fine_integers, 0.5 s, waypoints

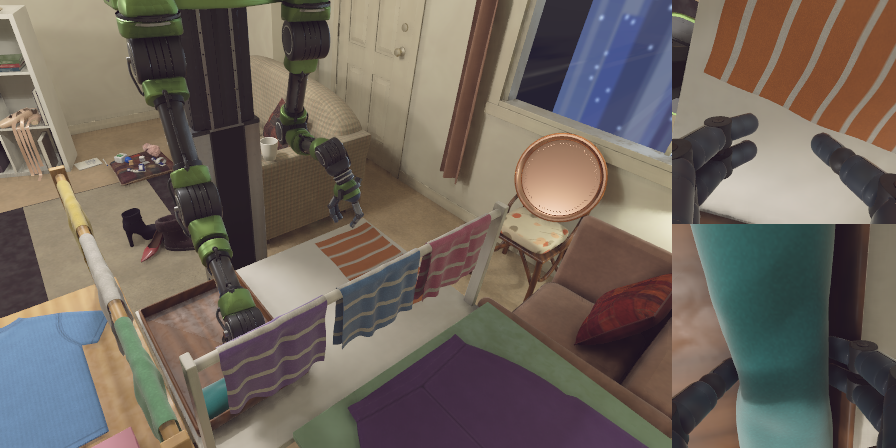R 599 -297 34, 17 0 -99, 99 0 17, 59, tips 0 -40 145, 12 36 146, -12 36 146. L 347 203 184, 1 0 -100, 96 29 1, 40, tips 0 29 145, 12 -28 147, -12 -28 147. Base. Camera 1213 -531 1004, -63 50 -59, 60 80 5
59875,-29686,3393,21284,21368,1852,5930,0,-4008,14525,1152,3640,14622,-1151,3625,14642,34740,20320,18352,18619,25224,99,4000,0,2940,14505,1152,-2761,14665,-1151,-2779,14670,0,0,0

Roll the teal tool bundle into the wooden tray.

58936,-29725,3403,21299,21335,1903,7600,0,-4342,14528,1151,4985,14569,-1152,4969,14590,34850,20402,18379,18741,25222,13,3913,0,2978,14568,1151,-2853,14594,-1151,-2767,14676,4,12,1
